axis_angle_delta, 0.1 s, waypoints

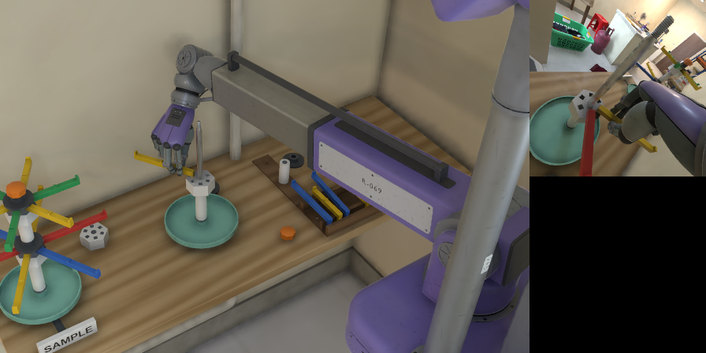R 708 204 162, -4 6 -100, -55 83 7, 10, tips 15 35 122, 24 60 122, 7 60 123, -8 29 65, -17 31 57. Base. Camera -457 808 1297, 61 -44 -66, -56 -83 3

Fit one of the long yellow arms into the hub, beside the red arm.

position: 0.0 0.0 0.2; rotation: -0.02 -0.99 0.11 0.6; gripper: 1.2; thumb: 0.0 -0.1 -0.1; index: 0.0 0.3 0.1; middle: 0.0 0.2 -0.1; ring: 0.0 0.0 -0.1; little: 0.0 0.0 0.0
base: 0.0 0.0 0.0
